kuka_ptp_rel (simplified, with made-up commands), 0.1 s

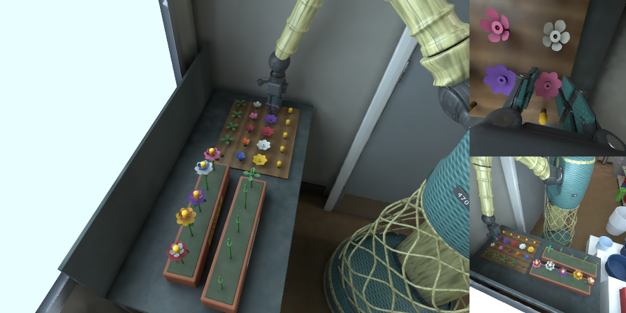R joints 148 42 -41 111 -16 -18 -3, 422 -720 45, 0 -1 -100, -60 -80 1, 42. Torso joints 638. Base. Camera 808 222 912, -13 -62 -78, -97 22 -2

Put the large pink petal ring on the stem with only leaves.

PTP_REL {A1 0.29, A2 -0.15, A3 -0.16, A4 0.07, A5 0.02, A6 -0.19, A7 -0.04}
GRIP(38.6)
